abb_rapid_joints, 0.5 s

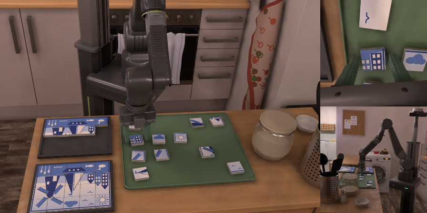R joints 55 38 97 0 44 -4, 261 -401 23, 0 0 -100, 78 63 0, 54. Torso joints 490. Base. Camera 659 -1194 825, -30 74 -60, 91 41 6
MoveAbsJ [55.0,38.1,97.5,0.1,44.3,-3.8], vmax, fine, tool0;
g_MoveTo 54.1;
Set_torso [489.8];
Set_base [0.0,0.0,0.0];

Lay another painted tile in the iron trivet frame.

MoveAbsJ [55.0,38.2,97.4,0.1,44.3,-3.8], vmax, fine, tool0;
g_MoveTo 37.1;
Set_base [-0.1,-0.1,0.0];
